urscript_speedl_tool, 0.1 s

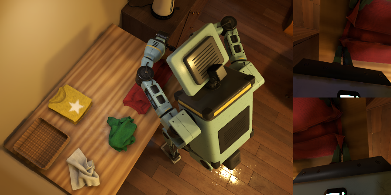R 318 1396 782, -14 99 -3, 56 10 82, 7. L 224 1396 851, 3 99 -14, -55 -10 -83, 6. Base. Camera 1412, 9 92 37, 100 -10 0

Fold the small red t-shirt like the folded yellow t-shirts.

speedl(in_tool([-0.005, -0.007, 0.000, 0.00, 0.00, 0.00]), a=5) # right
rq_move(240) # right
speedl(in_tool([0.000, 0.000, 0.000, 0.00, 0.00, 0.00]), a=5) # left
rq_move(240) # left
set_base([0.000, 0.000, 0.00])
